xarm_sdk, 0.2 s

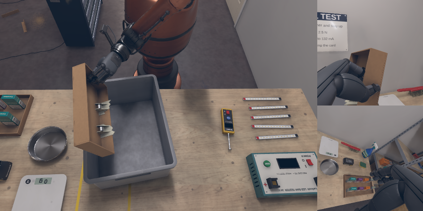R 567 18 1454, 0 0 -100, 100 0 0, 81, tips 13 -10 103, 18 89 104, 3 90 105, -11 90 102. L 610 234 1228, 83 -29 -48, -51 -74 -44, 0, tips 14 -35 103, 17 -46 105, 3 -40 104, -9 -36 101. Camera 778 655 1734, -41 -33 -85, -68 73 5
right.set_servo_cartesian([567.2, 17.6, 1453.5, -180.0, 0.0, 90.0])
right.set_gripper_position(850)
right.move_thumb(12.5, -10.3, 103.3)
right.move_index(17.8, 89.0, 104.3)
right.move_middle(3.3, 89.6, 105.3)
right.move_ring(-10.6, 89.9, 102.2)
left.set_servo_cartesian([609.5, 233.9, 1227.9, -137.6, -49.3, -69.4])
left.set_gripper_position(0)
left.move_thumb(13.9, -34.8, 103.3)
left.move_index(17.1, -45.9, 105.2)
left.move_middle(2.7, -40.4, 104.4)
left.move_ring(-9.3, -36.4, 101.3)

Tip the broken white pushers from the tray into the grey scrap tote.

right.set_servo_cartesian([567.1, 17.7, 1453.6, -180.0, 0.0, 90.0])
left.set_servo_cartesian([601.7, 240.7, 1234.0, -128.5, -56.9, -76.6])
left.set_gripper_position(2)
left.move_thumb(14.0, -66.7, 83.3)
left.move_index(16.1, -22.9, 92.6)
left.move_middle(4.3, -30.4, 98.7)
left.move_ring(-9.1, -34.6, 100.1)
